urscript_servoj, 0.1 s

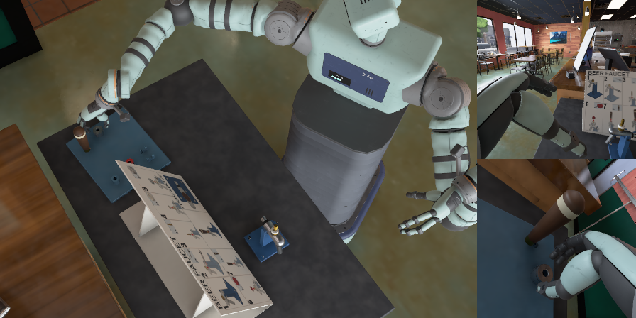R joints 34 84 -26 81 76 -77 82, 525 -601 44, 0 0 -100, 67 -75 0, 38, tips 13 14 105, 20 65 105, 5 65 105. L joints 52 37 34 127 118 -137 107, 457 266 332, 29 -72 -62, -95 -16 -26, 81, tips 13 10 103, 18 -89 104, 3 -89 105. Torso joints 213. Base. Camera 1080 175 1522, -41 -22 -89, -50 86 2
servoj([0.5871, 1.4608, -0.4474, 1.4186, 1.3261, -1.3397, 1.4249]) # right
rq_move(134) # right
set_thumb([0.013, 0.014, 0.105]) # right
set_index([0.020, 0.065, 0.105]) # right
set_middle([0.005, 0.065, 0.105]) # right
servoj([0.9037, 0.6461, 0.5908, 2.2227, 2.0624, -2.3859, 1.8721]) # left
rq_move(0) # left
set_thumb([0.013, 0.010, 0.103]) # left
set_index([0.018, -0.089, 0.104]) # left
set_middle([0.003, -0.089, 0.105]) # left
set_torso([0.213])
set_base([0.000, 0.000, 0.0000])

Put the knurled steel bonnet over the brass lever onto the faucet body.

servoj([0.5767, 1.4389, -0.4585, 1.4088, 1.2947, -1.3206, 1.4270]) # right
rq_move(137) # right
set_index([0.020, 0.063, 0.105]) # right
set_middle([0.005, 0.064, 0.105]) # right
set_base([0.000, 0.000, -0.0001])
